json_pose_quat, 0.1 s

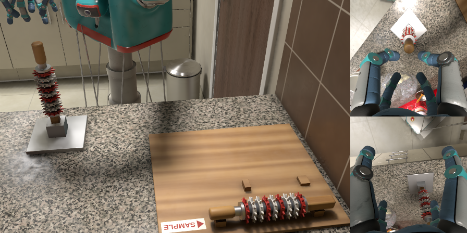R 349 60 1178, 0 0 -100, 0 100 0, 126, tips 0 -73 123, 72 0 123, 0 72 123, -72 0 123. L 448 270 1263, 0 0 -100, -80 60 0, 45, tips 0 29 123, 29 0 123, 0 -29 123, -29 0 123. Base. Camera 801 1115 1568, -57 -57 -59, -70 71 0
{"right": {"position": [0.349, 0.060, 1.178], "rotation": [0.001, 0.000, -1.000, 0.000], "gripper": 0.126, "thumb": [0.000, -0.073, 0.123], "index": [0.072, 0.000, 0.123], "middle": [0.000, 0.072, 0.123], "ring": [-0.072, 0.000, 0.123]}, "left": {"position": [0.448, 0.270, 1.263], "rotation": [0.002, -0.445, 0.895, 0.000], "gripper": 0.045, "thumb": [0.000, 0.029, 0.123], "index": [0.029, 0.000, 0.123], "middle": [0.000, -0.029, 0.123], "ring": [-0.029, 0.000, 0.123]}, "base": [0.000, 0.000, 0.000]}

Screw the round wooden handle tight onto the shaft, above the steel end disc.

{"done": true}
